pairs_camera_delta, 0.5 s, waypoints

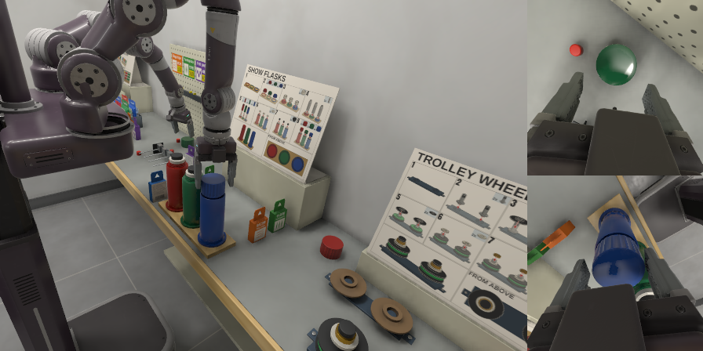R -133 17 782, -12 88 45, -94 5 -34, 78. L -400 -217 1449, 1 75 67, 90 28 -33, 84. Base. Camera 598, 10 -88 -46

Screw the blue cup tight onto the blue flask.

R: position x=+0 y=+0 z=+1 rotation rx=+6.9 ry=-54.2 rz=-27.9 | L: position x=+0 y=+0 z=+0 | base forward=+0 left=-1 turn_left=+0.0
